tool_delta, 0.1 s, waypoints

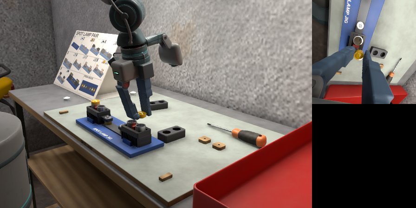R -29 250 728, 14 98 12, 75 -18 63, 25. Base. Camera 362, 0 30 95, 100 0 0

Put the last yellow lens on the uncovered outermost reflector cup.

R493490508500500500495 B500500500
